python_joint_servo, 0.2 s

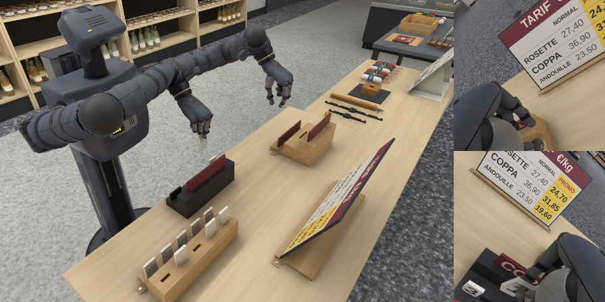R joints 116 1 -87 109 80 -99 112, 403 93 202, 3 0 -100, 99 -10 2, 0, tips 15 34 125, 17 51 126, 7 44 67, -10 41 59, -22 40 54. L joints 107 60 -77 101 80 -88 40, 558 300 271, 0 0 -100, -100 0 0, 8, tips 15 -31 125, 16 -63 126, 7 -44 74, -10 -40 66, -21 -39 59. Torso joints 618. Camera 924 -545 758, -44 66 -61, 83 55 0
right.servo_j([2.029, 0.024, -1.524, 1.904, 1.402, -1.735, 1.949])
right.gripper.move(0.000)
right.move_thumb(0.015, 0.034, 0.125)
right.move_index(0.017, 0.051, 0.126)
right.move_middle(0.007, 0.044, 0.067)
right.move_ring(-0.010, 0.041, 0.059)
right.move_little(-0.022, 0.040, 0.054)
left.servo_j([1.871, 1.040, -1.338, 1.755, 1.389, -1.533, 0.696])
left.gripper.move(0.008)
left.move_thumb(0.015, -0.031, 0.125)
left.move_index(0.016, -0.063, 0.126)
left.move_middle(0.007, -0.044, 0.074)
left.move_ring(-0.010, -0.040, 0.066)
left.move_little(-0.021, -0.039, 0.059)
torso.move(0.618)

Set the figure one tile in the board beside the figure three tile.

right.servo_j([1.992, 0.036, -1.551, 1.909, 1.376, -1.713, 1.957])
right.gripper.move(0.001)
right.move_thumb(0.016, 0.042, 0.123)
right.move_index(0.017, 0.048, 0.124)
right.move_ring(-0.010, 0.041, 0.060)
right.move_little(-0.021, 0.040, 0.054)
left.servo_j([1.870, 1.038, -1.338, 1.753, 1.388, -1.533, 0.696])
left.move_thumb(0.015, -0.030, 0.125)
left.move_index(0.015, -0.063, 0.126)
left.move_middle(0.007, -0.044, 0.073)
left.move_ring(-0.010, -0.040, 0.065)
